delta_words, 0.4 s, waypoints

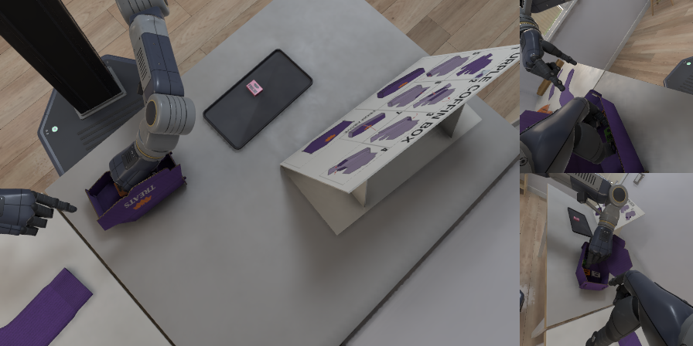R -411 814 145, 9 100 0, 100 -9 3, 71, tips 15 -12 123, 15 105 124, 6 43 74, -10 40 66, -22 39 59. L -250 896 228, 6 99 -13, 92 0 38, 17, tips 15 -26 124, 15 -70 126, 7 -44 64, -10 -43 57, -22 -42 51. Base. Camera 916, 0 97 26, 100 0 0

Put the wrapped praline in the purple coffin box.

R right 0 open 1t500500500i501500500m500500500r500499499l500500500 L right 6 up 47 away 4 tipaway 0 open 2t500501500i500500499m500501508r500502506l500502504 B500500500
